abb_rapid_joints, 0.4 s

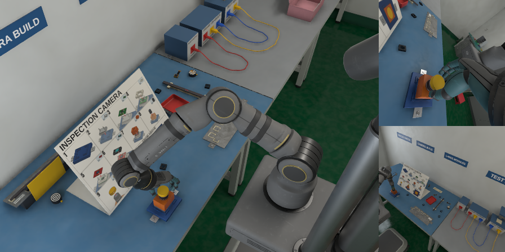R joints -4 56 46 84 136 -96 1, 403 172 97, 0 0 -100, -51 -86 0, 47, tips 13 9 105, 18 69 106, 4 69 106. Torso joints 576. Base. Camera 15 658 1092, 34 -57 -75, -86 -51 0
MoveAbsJ [-3.6,55.8,46.1,84.4,136.3,-96.0,0.8], vmax, fine, tool0;
g_MoveTo 47.5;
Set_thumb [12.8,9.2,104.7];
Set_index [18.2,69.3,105.8];
Set_middle [3.6,69.3,105.5];
Set_torso [575.7];
Set_base [0.0,0.0,0.0];

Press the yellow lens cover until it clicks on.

MoveAbsJ [-1.5,52.0,49.4,85.5,137.8,-99.4,0.6], vmax, fine, tool0;
g_MoveTo 68.8;
Set_thumb [12.8,-1.9,104.7];
Set_index [17.7,80.5,105.9];
Set_middle [3.6,80.6,105.5];
Set_base [0.0,-0.1,0.0];
